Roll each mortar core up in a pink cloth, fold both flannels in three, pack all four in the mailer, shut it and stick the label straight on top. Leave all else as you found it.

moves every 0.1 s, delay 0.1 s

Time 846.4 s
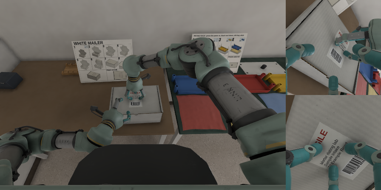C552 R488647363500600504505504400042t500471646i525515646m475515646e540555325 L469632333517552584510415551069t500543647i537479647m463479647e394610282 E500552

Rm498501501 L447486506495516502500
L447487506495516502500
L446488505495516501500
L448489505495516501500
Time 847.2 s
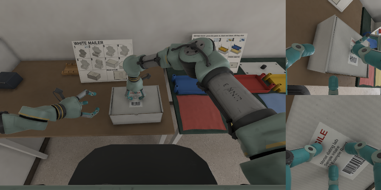C552 R490646361500600504505504400042t500471646i526515646m475514646e542554324 L437624335541561568532421552069t500543647i537479647m463479647e360564258 E500552

Rm497501502
Ri499499501
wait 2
R501501499
R501500499i500499500
R501499500
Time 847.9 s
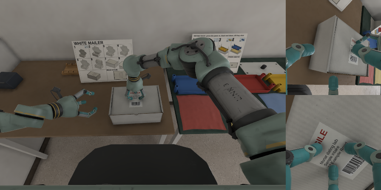C552 R490646361500600503505503400041t500471646i525514647m475514647e542554324 L436624335542561567532421552069t500543647i537479647m463479647e359562256 E500552

R501498501
R501498505
R501498508i500501499
R500499512m498500500 L501499499
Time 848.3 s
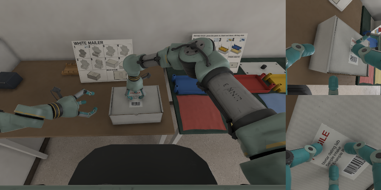C552 R489647364500600503505503400042t500471646i525514647m474516648e540555325 L435625337542561567532421552069t500543647i537479647m463479647e358564258 E500552

R500499514i500501500m498499500
R500499515m499498499
R500499514
R501499513
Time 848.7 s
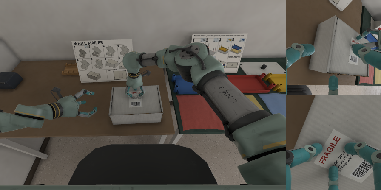C552 R488647369500600503505503400043t500471646i525515647m473515647e538559324 L435625337542561567532421552069t500543647i537479647m463479647e358564258 E500552

R501498511m500499500
R501499508501500500500m501499500
R501499505502500500500
R501499502503500500500m501499500
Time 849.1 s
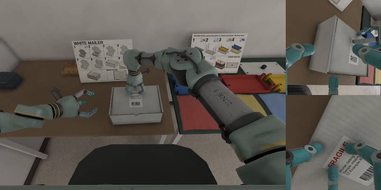C552 R488647373500600504505504400043t500471646i525515647m474515647e534562323 L435625337542561567532421552069t500543647i537479647m463479647e358564258 E500552

R501500499m501499500
R502501499
hold
Ri500499500m501499500
hold
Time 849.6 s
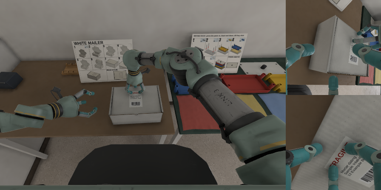C552 R488647374500600506505506400042t500471646i525515647m474515647e534562323 L435625337542561567532421552069t500543647i537479647m463479647e358564258 E500552

hold
R502500499500500500500
R502500498499500500500
R502500497498500500500
R502500494498500500500m502499500
R502500489i501499500
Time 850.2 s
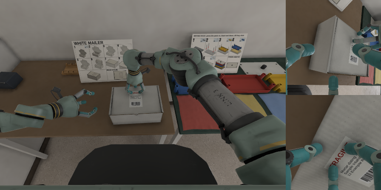C552 R488647374500600504505504400042t500471646i525514647m474514647e534562323 L435626337542561567532421552069t500543647i537479647m463479647e358564258 E500552

R502500484e506492502
R502500480i501501500
R502500478
R502500477i501502500m499502500
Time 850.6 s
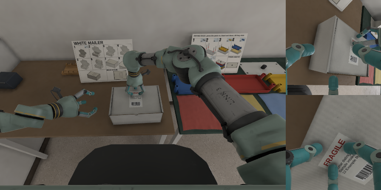C552 R488647370500600503505503400040t500471646i525513646m477513646e537559324 L435625337542561567532421552069t500543647i537479647m463479647e358564258 E500552

R503500478
R503500479m498502501
R502500478t500501500i500501500
R503500478i499500500
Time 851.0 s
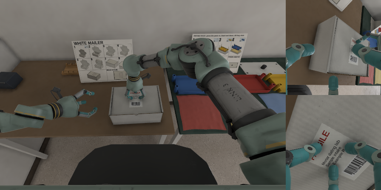C552 R489647363500600504505504400042t500470646i526514646m476514646e541555325 L435626337542561567532421552069t500543647i537479647m463479647e358564258 E500552

R502500479
R502500480
R502500482
R502500485m498502500
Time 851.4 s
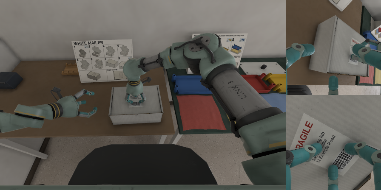C552 R489648356500600503505503400041t500471646i525515646m476513646e543552325 L435626337542561567532421552069t500543647i537479647m463479647e358564258 E500552

R502500489501500500500e503505501
R501501493
R501501497m499502501
R501501498
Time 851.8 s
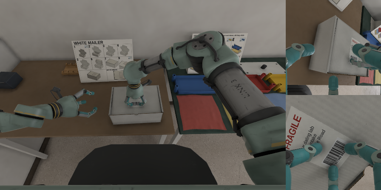C552 R489647352500600504505504400042t500471646i525514646m475514646e545551326 L435625337542561567532421552069t500543647i537479647m463479647e358564258 E500552

hold
Ri500501501
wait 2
R501501498499500500500
R501500496498500500500i501502501
